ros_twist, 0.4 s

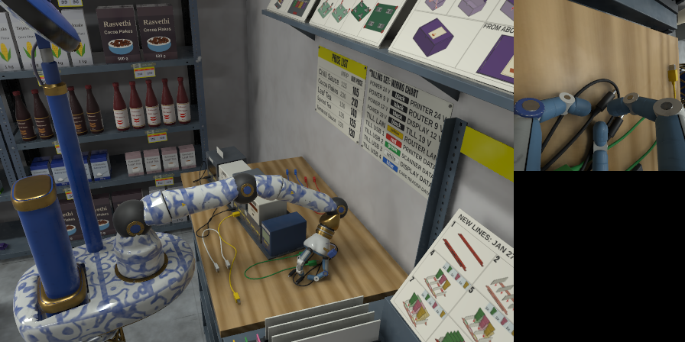R 534 -177 861, -62 -22 -76, -65 68 33, 23, tips 0 -20 132, 16 9 132, -17 11 131. Base. Camera -29 -1042 1790, 37 80 -46, 90 -43 -2

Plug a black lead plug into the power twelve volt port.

twist: {linear: {x: 0.000, y: -0.001, z: 0.045}, angular: {x: 0.00, y: 0.00, z: 0.00}}
gripper: {position: 0.017}
thumb: {thumb_x: 0.000, thumb_y: 0.018, thumb_z: -0.008}
index: {index_x: -0.014, index_y: -0.008, index_z: -0.009}
middle: {middle_x: 0.022, middle_y: -0.011, middle_z: -0.010}
cmd_vel: {linear: {x: 0.000, y: 0.000}, angular: {z: 0.000}}
